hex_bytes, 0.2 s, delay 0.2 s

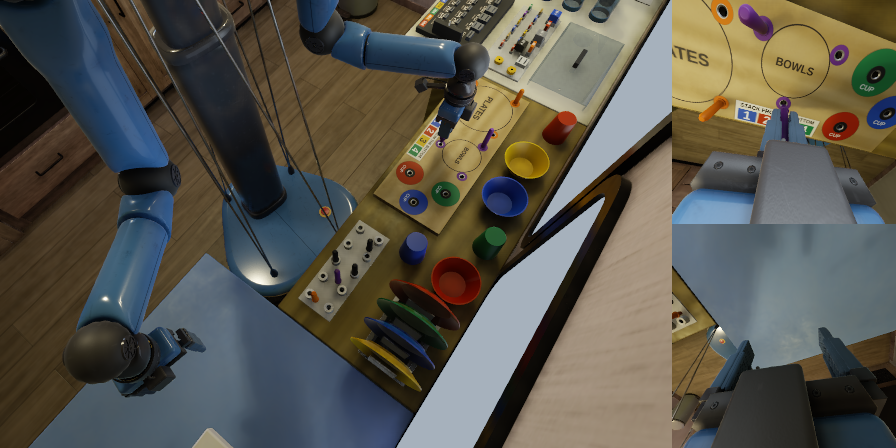R -312 728 52, 0 100 0, -75 0 -66, 94. L 255 832 625, 0 100 0, -52 0 -86, 12. Base. Camera 1671, -3 91 40, 100 3 0

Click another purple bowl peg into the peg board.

8008008008008008000007FD80183D800800800FFF800800800
